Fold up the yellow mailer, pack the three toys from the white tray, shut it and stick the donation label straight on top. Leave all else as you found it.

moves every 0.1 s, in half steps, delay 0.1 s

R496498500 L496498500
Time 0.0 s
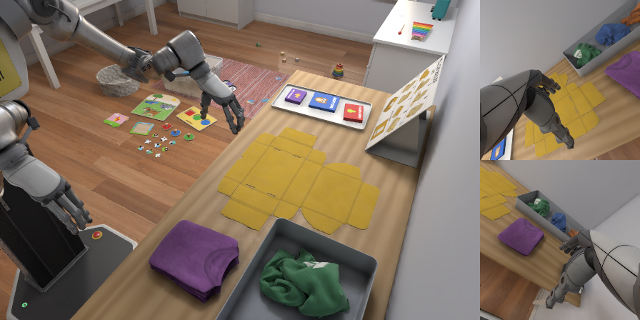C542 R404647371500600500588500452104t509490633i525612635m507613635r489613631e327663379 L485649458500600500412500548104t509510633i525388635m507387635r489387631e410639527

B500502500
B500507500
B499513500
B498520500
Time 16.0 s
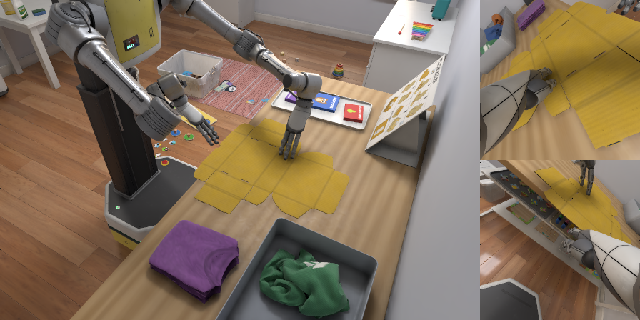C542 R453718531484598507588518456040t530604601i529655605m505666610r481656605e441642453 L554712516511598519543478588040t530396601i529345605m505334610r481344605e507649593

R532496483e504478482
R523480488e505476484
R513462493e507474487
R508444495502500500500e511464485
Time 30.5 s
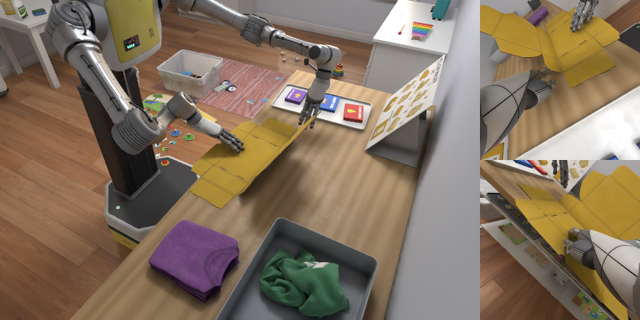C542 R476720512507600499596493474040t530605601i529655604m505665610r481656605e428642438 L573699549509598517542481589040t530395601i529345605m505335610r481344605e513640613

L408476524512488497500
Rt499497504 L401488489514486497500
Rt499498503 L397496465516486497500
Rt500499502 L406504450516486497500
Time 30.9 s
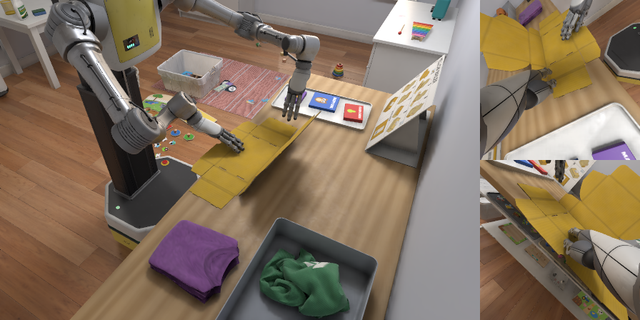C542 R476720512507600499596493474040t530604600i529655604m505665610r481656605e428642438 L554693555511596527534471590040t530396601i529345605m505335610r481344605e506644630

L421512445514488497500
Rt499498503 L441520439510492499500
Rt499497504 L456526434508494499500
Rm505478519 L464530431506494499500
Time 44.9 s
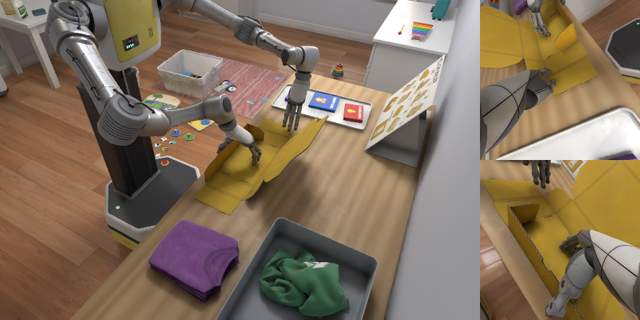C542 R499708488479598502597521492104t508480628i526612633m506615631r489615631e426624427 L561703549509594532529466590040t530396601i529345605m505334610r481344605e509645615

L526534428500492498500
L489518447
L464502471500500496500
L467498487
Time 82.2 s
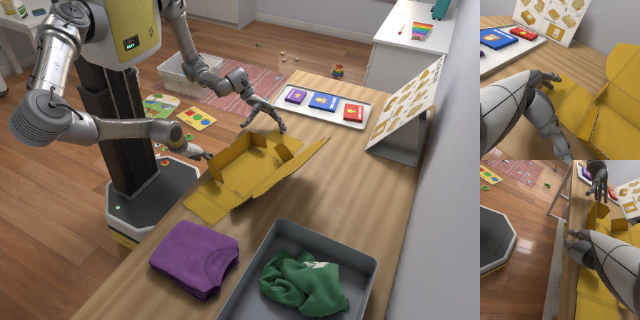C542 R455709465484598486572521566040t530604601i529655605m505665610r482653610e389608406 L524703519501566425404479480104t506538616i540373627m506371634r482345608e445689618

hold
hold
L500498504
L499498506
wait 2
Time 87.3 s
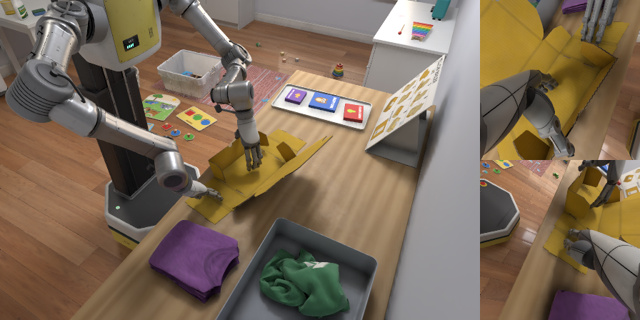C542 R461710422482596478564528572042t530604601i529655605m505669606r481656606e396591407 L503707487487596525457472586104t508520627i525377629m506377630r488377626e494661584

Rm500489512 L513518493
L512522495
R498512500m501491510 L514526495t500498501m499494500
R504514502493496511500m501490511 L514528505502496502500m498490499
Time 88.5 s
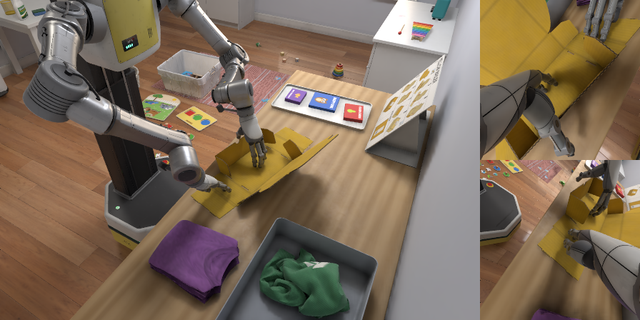C542 R470709428487596477555526579038t530604601i529655605m504661615r481656605e404593409 L506709495488598517446479581104t508520628i525376628m512360624r488377626e493665594

R518518520489490515500m502499502 L503520536513488507500i500503501m491519508
R515516517489492513500 L501520532513490507500i501503501m490523509
R505516510487494513500m501499502 Li501503501m491526509
Rm500498502 Li502503502m493529509
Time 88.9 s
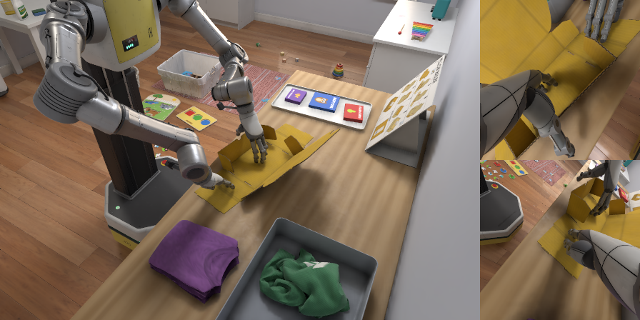C542 R474710431488596476550527582039t530604601i529655605m506664612r481656605e408594410 L507709500488598517442479579104t508520628i524377629m506362625r488377626e492666599

Li501502501m495530508
R500514504m500496504 Lm498530508
R500514504 L495522516m498529507
R500514502m499496505 L488522519i500499500m499527507
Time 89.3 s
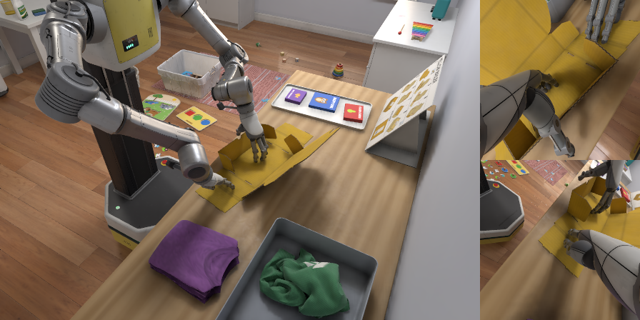C542 R474710431487596475550528582040t530604601i529655605m506666610r481656605e408594411 L507709500488598517442479579104t508520628i525380630m502373627r488377626e492666599

R498514500m499495506 L482522522i500498499m500526506
R498514498m499495506 L480522522m502525506
R500514498m498495506 L478524522511498511500m503522505
L478522520m504519505
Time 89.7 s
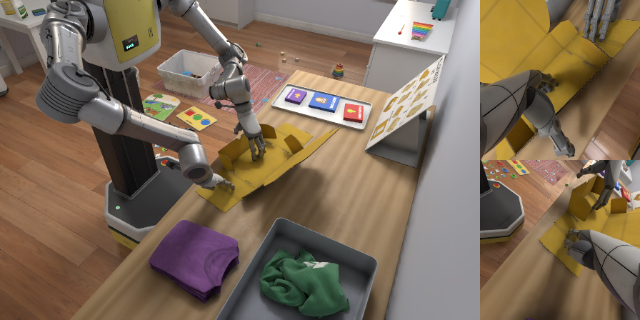C542 R474710430487596475549528582041t530604601i529655605m506667609r481656605e408594411 L505709502488598517441479578104t508520628i525378629m501383630r487378626e491667600

R500512500m497494507 L478522520m504515504
R500512500 L478522518m502512504
R502512500m496493508 L480524518m502509504
L480524518m503507504
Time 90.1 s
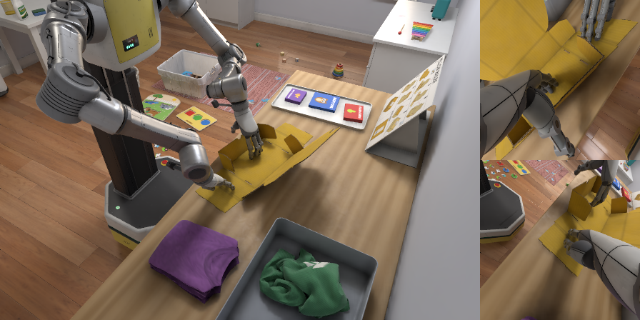C542 R474710430487596475549528583041t530604601i529655605m507667608r481656605e408594411 L502708504488598517440479577104t508520628i525378629m503385631r488377626e490668602

R500514500m495492509 L482524517m503507504
R500514500 L485524513m504507504
Rm494492509 Lm505508504
Rm494491509 Lm505508504
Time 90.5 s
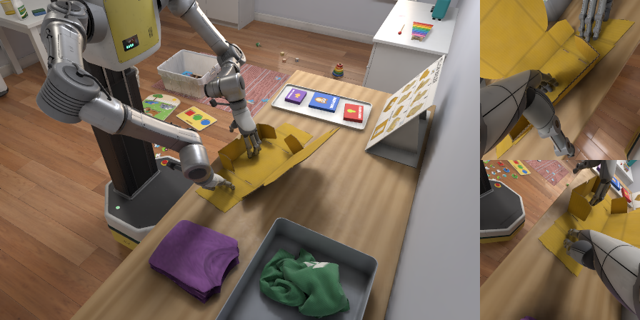C542 R474710430487596475548528583041t530604601i529655605m507667609r481656605e409595411 L501708505488598517440479577104t508520628i525378629m502380631r488377626e489669603

Rm493491509 Lm506508503
Rm493491509 Lm506507503
R500514498m493491510 L489526507m507507503 B501501499
L487524507511502511500 B501503497
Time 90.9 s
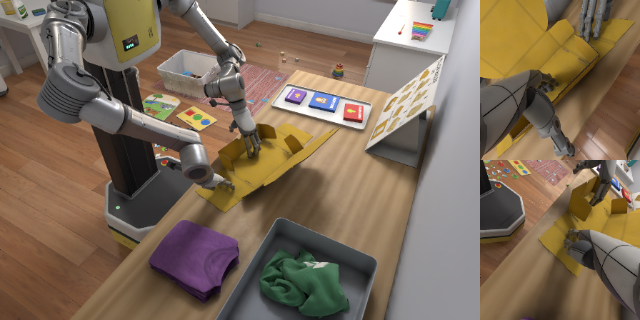C542 R474710430487596475548528583041t530604601i529655605m506666609r481656605e409595411 L501708505488598517439479577104t508520628i525378629m503380630r488377626e489669603

R500514498489500509500m493491510 L485524507511500511500m508506503 B502505495
R500514498 L483524509 B503506494
R502514498489500509500m493491509 L483524509509500513500m509506504 B504508493
R502514496489500511500 L483524507m509506504 B504509492
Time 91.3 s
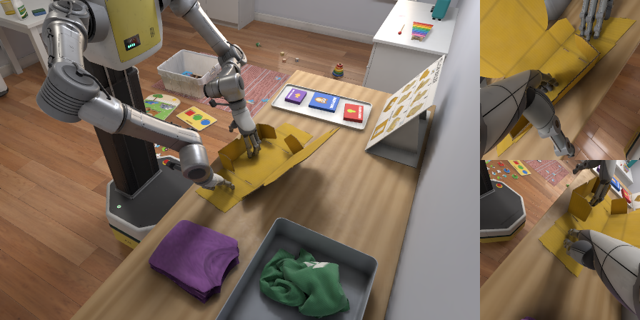C542 R474710430487596475548528583041t530604601i529655605m505666609r481656605e408595411 L500709505488598518439479576104t508520628i525378629m504379629r488377626e491670603

R500514496489498511500 L481524506511500513500m509506504 B504510491
Rm492491509 L477524506511500513500m509505504 B505511490
R500516496489498509500 L475524508511500513500m509505504 B506513488
R503516494489498509500 L477524508511500513500 B506513487
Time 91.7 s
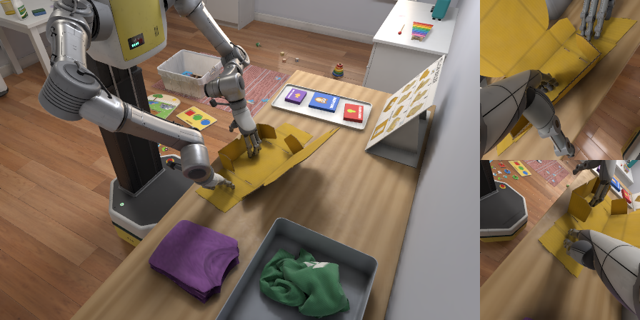C542 R474710430487596475548528583040t530604601i529655605m505665610r481656605e408595414 L501708505488598517438479576104t508520628i525378629m505378630r488377626e494671603

R502514496489498509500 L477524506511500513500m510505504 B506514487
R500514496487498509500 L475524506511500511500 B507515487
R500514496487498511500 L473524508511500511500 B507515486
R502516496489498511500m492492508 L475524508509500513500 B507515485
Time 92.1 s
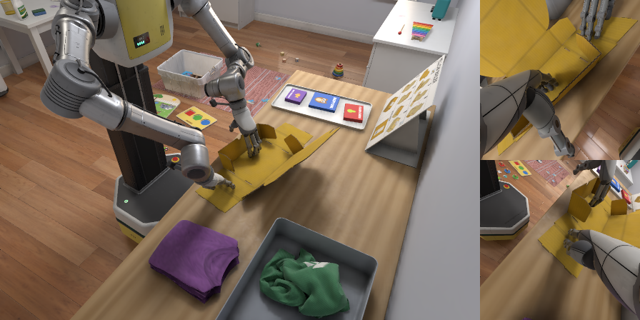C542 R474710430487596475548528583040t530604601i529655605m505665611r481656605e407596417 L501708506489598517438479576104t508520628i525378629m507378630r488377626e500672602

R503516494489498509500 L475524506511500513500m509504503 B507516485
R501516494487498509500m492493507 L473524506511500513500 B507516486
R503514494487498511500 L475526508511498513500m508503502 B507515486
R502516496489498511500 L477526508 B507515486
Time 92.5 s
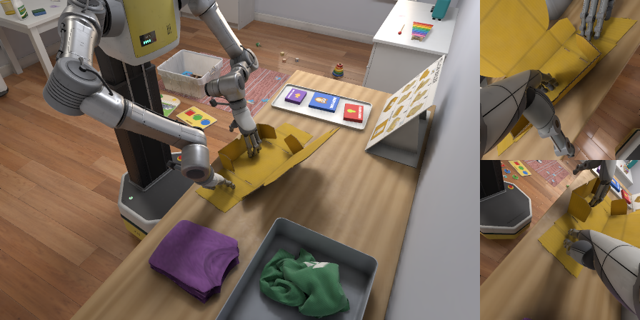C542 R475710430488596475547528584040t530604601i529655605m505665611r481656605e407597421 L501708505488598517438479576104t508520628i525378629m508379630r488377626e505674601

R502516496489498509500 L477524508511500513500 B506515487
R502516496 L479524508511500513500m506502503 B506514488
R502514496487500511500m491493506 L479524508511498513500 B506512488
R502516496487498511500 L481524506m505502503 B505512489
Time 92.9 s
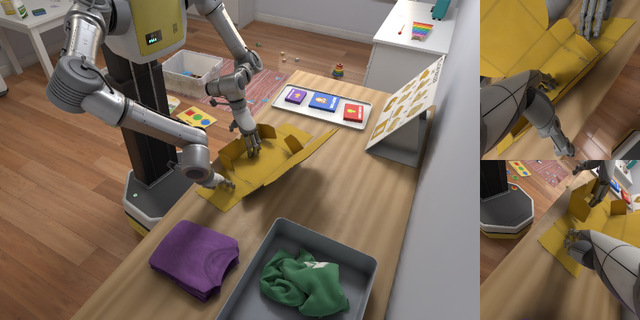C542 R475710430488596476548527583040t530604601i529655605m506664611r481656605e407597423 L501708506488598517439479576104t508520628i525378629m509378629r488377626e508675601

Rm491494506 L483524507511500511500m504502503 B504511490
R502516496489502509500m491493507 L483524509511500511500 B504510491
R502516496489502509500 L485524507 B504508492
Rm491494506 L488524505511500513500m503502503 B503507494
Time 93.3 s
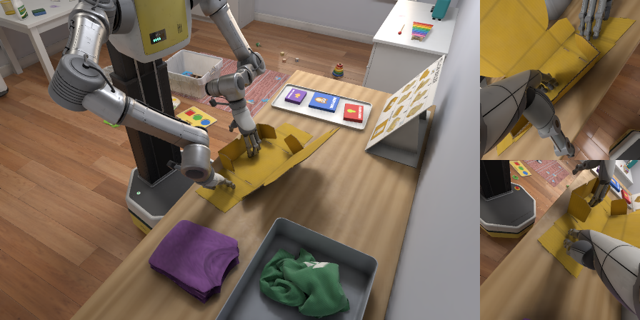C542 R475710430488596476548527584040t530604601i529655605m505665611r481656605e407597426 L500708506488598517439479576104t508520628i525378629m508378629r488377626e512676599

R502514498487502511500 L489524507 B503505495
Rm490495505 L491524507 B502504496
hold
R502516496489504509500 Lm503500503
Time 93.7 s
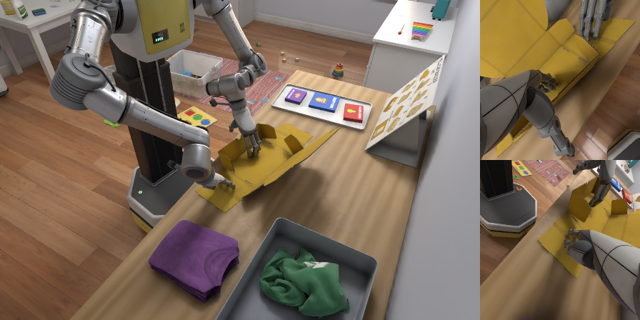C542 R475710430487596475547528583040t530604601i529655605m505665611r481656605e407597427 L501708505488598517439479577104t508520628i525378629m508379629r488377626e514677599

Rm490495505
hold
Rm490495505 L495524506511502511500
hold
Lm503499503
hold
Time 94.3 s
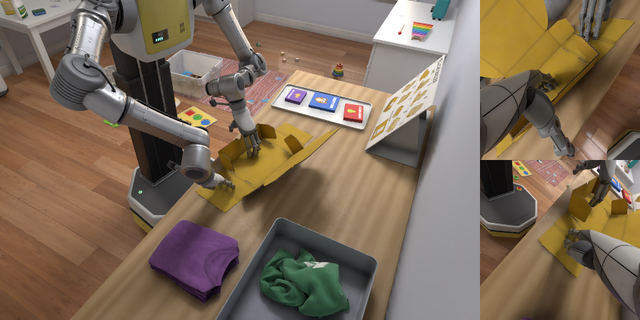C542 R475710430487596475547528584040t530604601i529655605m505666610r481656605e407598427 L500708505488598517439479577104t508520628i525378629m507378629r488377626e514677599

hold
R504520500 L499516506
R502524500 L506508503511506511500m504499503
R502528498m489494506 L525510494513516513500
R502530498 L545514486515526515500m503498502
R504528500 L556520483515530515500m503493500
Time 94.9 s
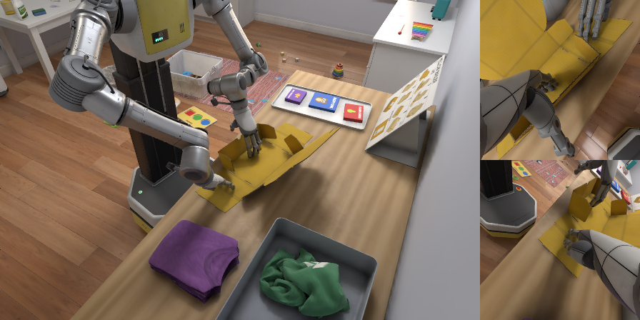C542 R474711430489597477548526584041t530604601i529655605m505667608r481656605e406599427 L503708504487597521445475580104t508520628i525378629m508387632r488377626e518673597

L558524485513528513500m501483498
Rm490492508 L547528490509518511500i499500500m501475497
L533536495i497496499m500472496
Rm490492508 L524544496i496494498m499468494
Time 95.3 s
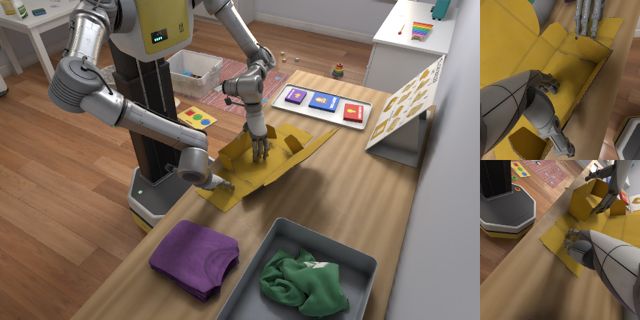C542 R474711430490597477548525584041t530604601i529655605m504667609r481656605e406600427 L511707501486596525462471588104t508520628i527383631m511395633r488377626e524669596

R506522499m491492508 L522550496i496491497m498465492
R510500501 L524556496t500499500i495489496m497462491
R514478499485506515500m493492508 L525562494i495487495m496462489
R509514491502500500500 L506506497502500502500t501494503i495490498m493467493r500503502
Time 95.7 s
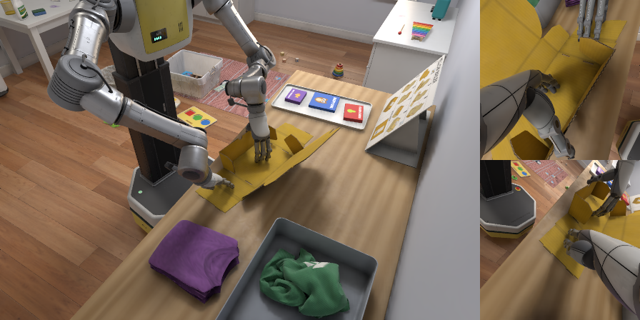C542 R474709431488596475548528583039t530604601i529655605m500663613r481656605e407597427 L513708499487597522462475589104t507522627i526385631m511390631r488377626e524669595

Rm500499501 L502506504t501493503i495488497m494468493
Rm504503498 Li500502501m494493498
Rm505501499 Li503506502m500514506
Rm506500500 Li503506502m501517507
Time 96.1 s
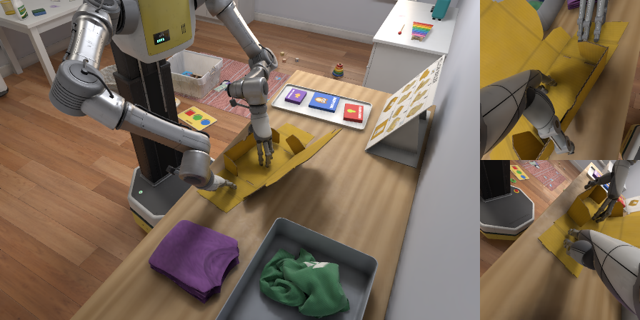C542 R476711429491597480548522585040t530604601i529655605m498665611r481656605e404600426 L514708497488597521462476589104t508516629i522376629m504358623r488380627e524670596

Rm507499501 Lt500501500m503520507
Rm508499502 L502510504t500502499
L502514502t500495501i500504501m501514503r500504502
Rm507498503 L502516504t500494501
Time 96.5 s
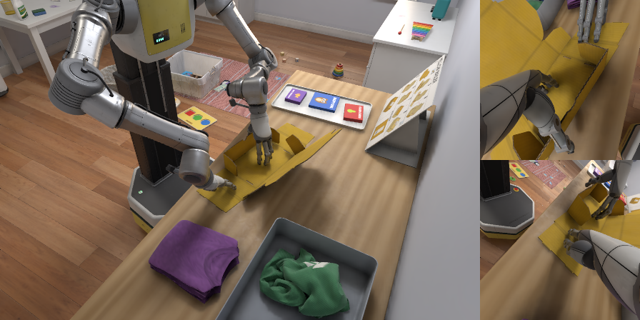C542 R475711429490597478549524584041t530604601i529655605m500666609r481656605e405599427 L514708497488597521462476589104t508517629i525381631m506369627r488380628e524669596

R497492506m508498503 L502518504t500494501i500503501
R499464510m508498502 L504520504t499497501
R502446500494504503500m506498502e500456498 L501522506t499498501
R502448480491518507500m499500499 L501522508t499498501
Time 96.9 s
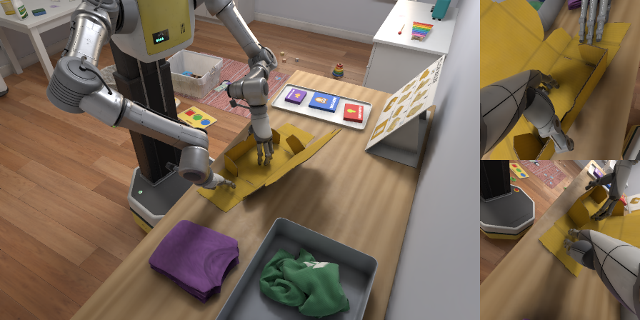C542 R475706430489597477549525584040t530604601i529655605m508665612r481656605e404594426 L515708496488597520462477590104t509513630i525385632m506374627r489384630e524669596

R501466464489528511500m497501499 Lt499498500
R507486463491526509500m496501499 Lt499498500
R513500469493522507500 Lt499498500
R513504471493520505500 Lt499499500
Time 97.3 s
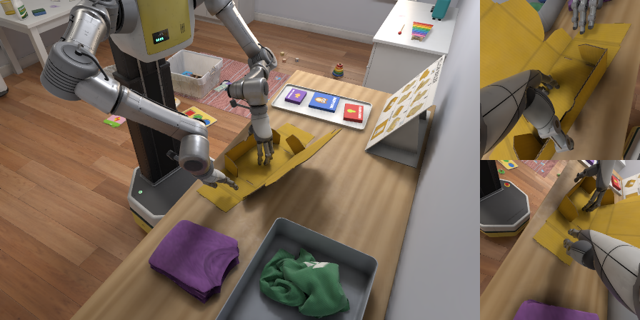C542 R475700423479594474561533572040t530604601i529655605m505665610r481656605e406590427 L515708496488597519462478590104t509512630i525385632m506375628r489384630e524669596

R525510464496522504500 Lt499499500
R552524452496528502500e557534513 Lt499499500e499498490
R572538458498528502500e576548521 Lt499499500
R579542489498522500500e576552525 Lt499499500
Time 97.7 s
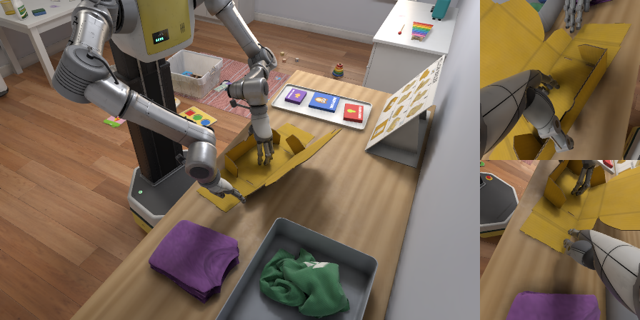C542 R481703416473593476570537561040t530604601i529655605m505665610r481656605e412593428 L515708496488598519462478590104t509511630i525385632m506375628r489384629e524669596

R560530521498512498500e557534519 Lt499500500
R522508542e522498506 Lt499500501
R491494551498496502500e500476498 Lt499500500
R481478557498482504500i500497503e490466495 Lt499499500
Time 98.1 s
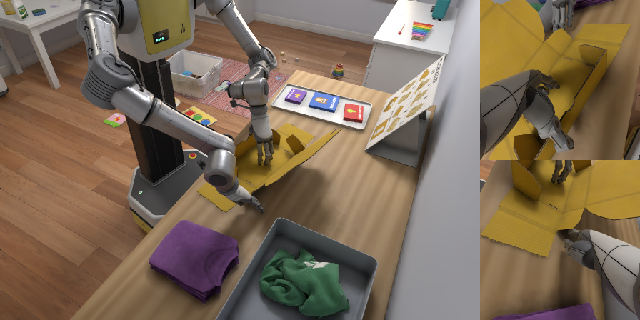C542 R492708419471593479577536553041t530604601i529655605m503667609r481656605e422597431 L515708496488598518462478590104t509512630i525386632m506375628r488384629e524670596

R481466559498474502500e490462495 Lt499498500m500504502
R480466563500472502500i500498501e492462497 Lt499499500
R486474565502478502500i501501498e496472500 Lt499499500
R494484566502484502500i501503496 Lt499499500
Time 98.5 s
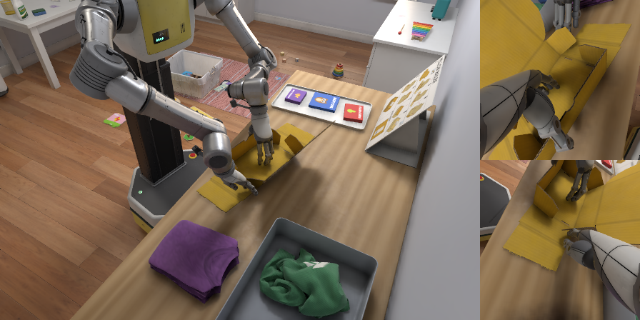C542 R488702429474593473568537563038t530604601i528652608m505666610r481656605e419590430 L515708496488598519462478590104t509511630i525386632m506375628r488384629e523669596

R506498565i501504495 Lt499499500
R523510562i500502498m501502498 Lt499500500
R531518557500504500500m501502497 Lt499500500
R533520541500508500500 Lt499500500
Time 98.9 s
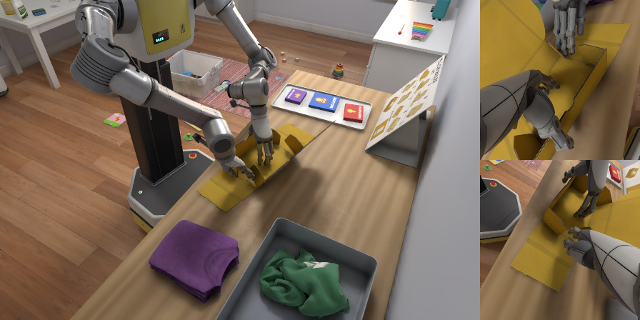C542 R490702444475593472563538568040t530604601i529655604m505665611r481655607e424589432 L515708496488598519462478590104t509511630i525386632m506375628r488384629e524669596

R532518527500510500500m500500499r500502498e535518513 Lt499500500
R531518515500512498500e533514513 Lt499499500
R526514506500510498500m500500501e521512510 Lt499499500
Rr499501498 Lt499499500
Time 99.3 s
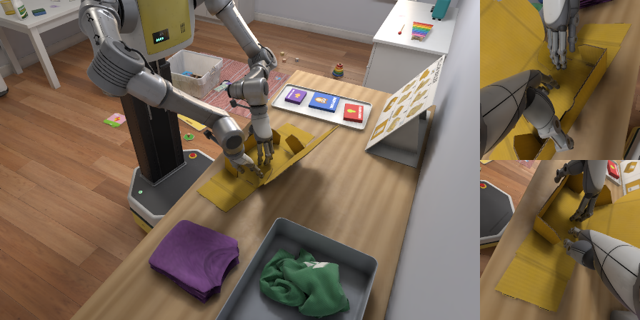C542 R496706449473593474569537562040t530604601i529655604m505666609r482657605e430592434 L515708496488598518462478590104t509511630i525386632m506375628r488384629e523669596

R501488488500496500500r497501498 Lt499500500
R491460467500482502500r496501498 Lt499500500
R484436448500478502500 Lt499500500
R485428438500486500500r498499501 Lt499499500
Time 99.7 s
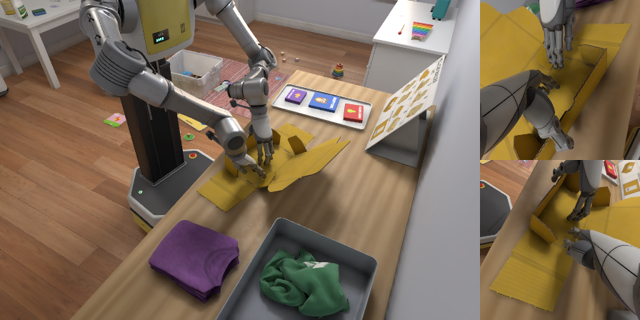C542 R496701445475593472564537567040t530604601i529655604m505666610r481658603e426588432 L515708496488598518462478590104t509511630i525386632m507375628r488384629e524669596

R487440441504500500500 Lt499499500
R488460451510512503500r500499501 Lt499499500
R489480467514520503500r501500501e484502495 Lt499500500
R489496485516522503500r502500501 Lt499500500
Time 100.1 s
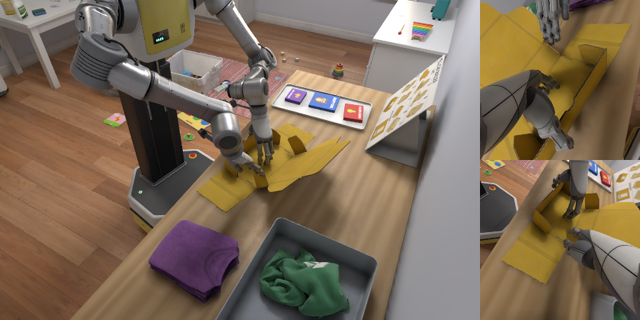C542 R494691434475594475564535569040t530604601i529655604m505666610r479657604e420586430 L515708496488598518462478590104t509511630i525385632m506375628r488384629e524669596

R490504495516522503500 Lt499500500
R492506499516522503500 Lt499500500
R494506497514522503500 Lt499499500
R492508499514522503500 Lt499499500
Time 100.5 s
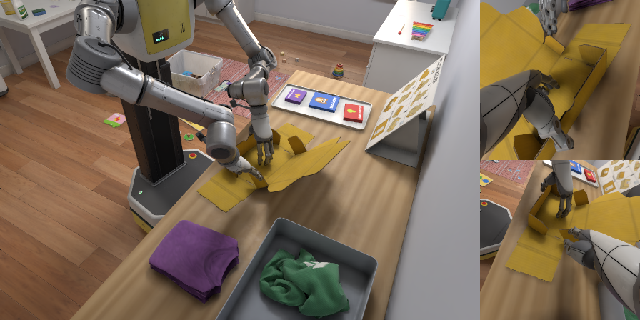C542 R492691433471595491574529561040t530604601i529655604m505666610r481657605e418588429 L515708496488598518462478590104t509511630i525386632m507375628r488384629e523669596

R492506499516520501500 Lt499499500
R490508499516520501500 Lt499500500
R490508497516522501500 Lt499500500
R492508499514522501500 Lt499500500
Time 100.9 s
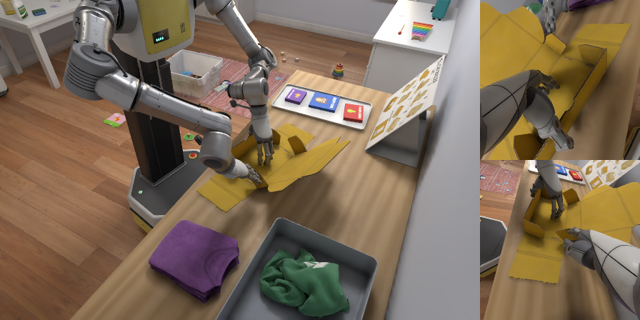C542 R490692433469595506582524552040t530604601i529655604m505666610r481657605e415592428 L515708496488598518462478590104t509511630i525386632m506375628r488384629e523669596

R492506499514520501500 Lt499499500
R492508501516520503500e494512499 Lt499499500
R490508499516522503500 Lt499499500
R492508499516522501500 Lt499500500
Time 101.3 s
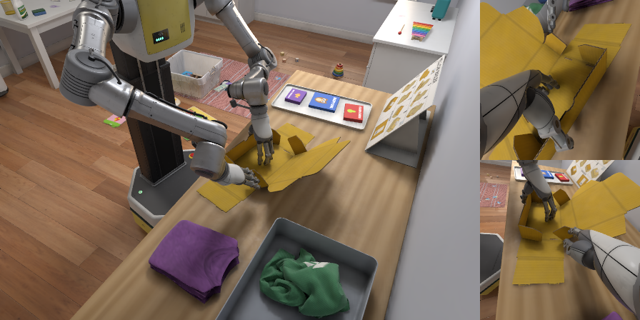C542 R488694433469592523589520540040t530604601i529655604m505666610r481657605e412595428 L515708496488598518462478590104t509511630i525386632m506375628r488384629e523669596

R490508499516520501500 Lt499500500
R490508499516520501500 Lt499500500
R490508499514522503500 Lt499499500
R490508499514522503500 Lt499499500
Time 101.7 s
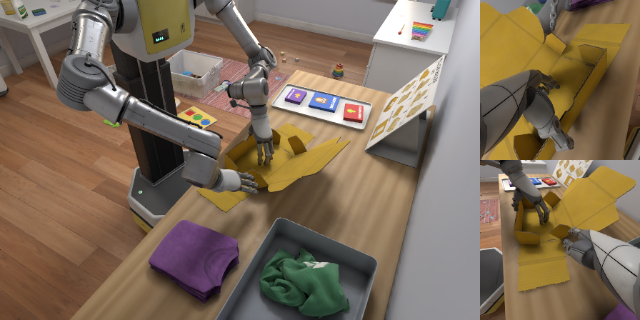C542 R486695433472589536594517530040t530604601i529655604m505666610r481657605e409598427 L515708496488598518462478590104t509511630i525386632m506375628r488384629e523669596

R492508499516520501500 Lt499499500
R490508499516520501500 Lt499500500
R490508501516520501500 Lt499500500
R490508501514522501500 Lt499500500
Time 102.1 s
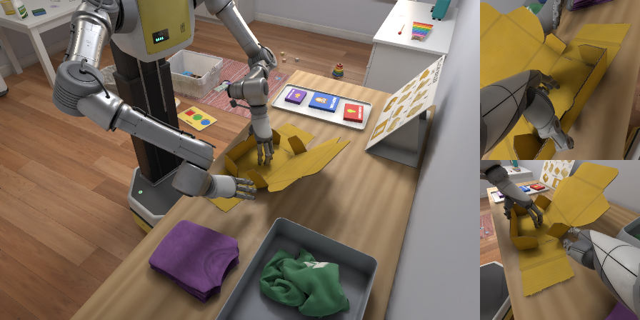C542 R484697433478583551597516515040t530604601i529655604m505666610r481657605e404603427 L515708496488598518462478590104t509511630i525386632m506375628r488384629e523669596

R492508501512518501500e478526500 Lt499499500
Lt499499500
Lt499499500
Lt499500500
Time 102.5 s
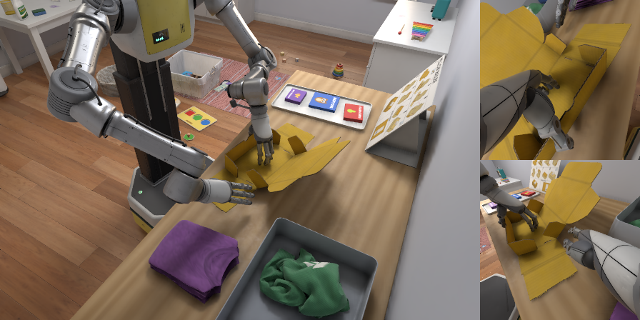C542 R482698434483579558599516507040t530604601i529655604m505666610r481657605e401605427 L515708496488598518462478590104t509511630i525386632m506375628r488384629e523669596

Lt499500500
R498500500504504502500 Lt499500500
R494504499510512503500 Lt499499500
R490508501514518501500e476526502 Lt499499500
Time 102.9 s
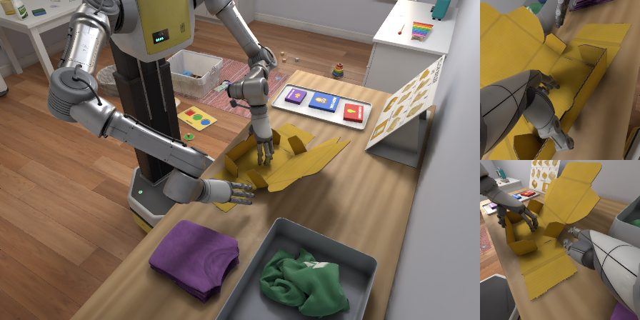C542 R482698434483579559598516506040t530604601i529655604m505666610r481657605e400606427 L515708496488598518462478590104t509511630i525386632m506375628r488384629e523669596

R490510501514522501500e466534503 Lt499499500
R490508501514522501500e468536503 Lt499500500
R490508501516522501500e469530505 Lt499500500
R492508501514518501500e480522504 Lt499500500
